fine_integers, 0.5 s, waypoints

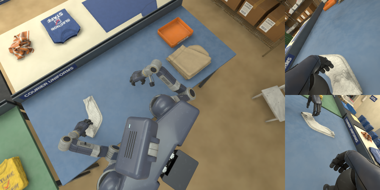R 333 -347 973, 0 0 -100, 79 61 0, 44, tips 15 17 124, 21 76 125, 4 76 125, -13 77 122, -28 79 109. L 464 118 870, 2 -1 -100, -22 97 -1, 78, tips 15 -1 124, 21 -93 125, 4 -93 126, -13 -94 122, -27 -94 107. Base. Camera 44 10 2016, 19 -27 -94, -83 -55 -1
33262,-34670,97276,-13901,-28127,-34,4378,1521,1733,12449,2119,7589,12531,407,7633,12543,-1250,7694,12207,-2773,7857,10894,46413,11822,87002,-3496,31022,-195,7765,1461,-68,12432,2141,-9335,12530,351,-9331,12557,-1286,-9397,12158,-2739,-9395,10745,0,0,0

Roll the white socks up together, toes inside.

33244,-34623,97299,-13902,-28132,-24,4400,1532,1715,12450,2116,7595,12528,410,7620,12539,-1247,7705,12207,-2761,7846,10889,45802,14028,83138,-3501,30842,-1860,6146,1502,-1251,12432,2136,-8418,12529,356,-8658,12458,-1282,-8489,12156,-2744,-8746,10941,15,18,2
